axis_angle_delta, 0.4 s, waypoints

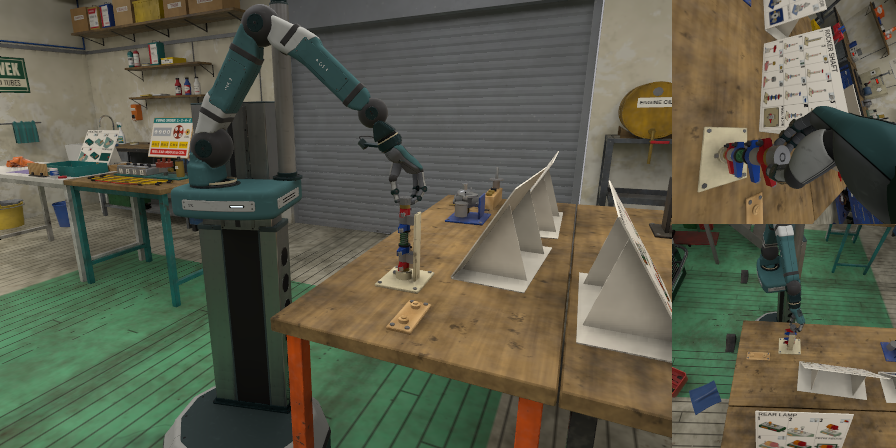R 36 529 229, 31 -3 -95, -45 88 -17, 25, tips 16 26 124, 24 66 125, 6 65 125. Base. Camera 1188 609 471, -94 -22 -26, -22 97 -2

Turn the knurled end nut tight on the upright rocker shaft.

position: 0.0 0.0 0.0; rotation: -0.22 0.45 -0.86 7.8; gripper: 1.0; thumb: 0.1 2.0 -0.6; index: -0.2 -0.9 -0.3; middle: 0.0 -1.0 -0.4
base: 0.0 0.0 0.0
